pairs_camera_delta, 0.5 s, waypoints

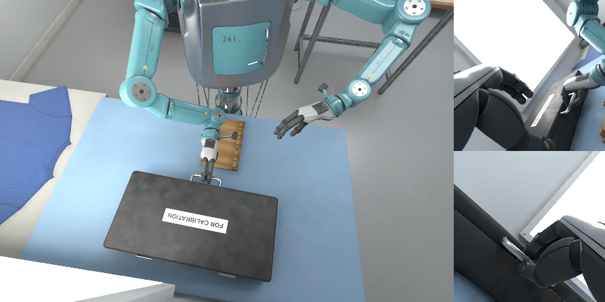R -67 94 803, -14 96 25, -8 24 -97, 0, tips 16 44 123, 22 58 126, 5 54 124. L 186 -57 720, -55 61 58, 70 -4 71, 70, tips 15 -5 124, 21 -89 125, 4 -89 126. Base. Camera 1683, 3 -46 -89

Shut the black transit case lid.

R: position x=+4 y=-24 z=-8 rotation rx=-0.2 ry=+0.0 rz=-0.1 grip=+25 thumb thumb_x=-1 thumb_y=-17 thumb_z=+2 index index_x=-1 index_y=+10 index_z=+0 middle middle_x=+0 middle_y=+15 middle_z=+1 | L: position x=+0 y=-1 z=+0 rotation rx=-0.1 ry=+0.0 rz=+0.0 grip=-1 thumb thumb_x=+0 thumb_y=+0 thumb_z=+0 index index_x=+0 index_y=+0 index_z=+0 middle middle_x=+0 middle_y=+0 middle_z=+0 | base forward=+0 left=+0 turn_left=+0.0
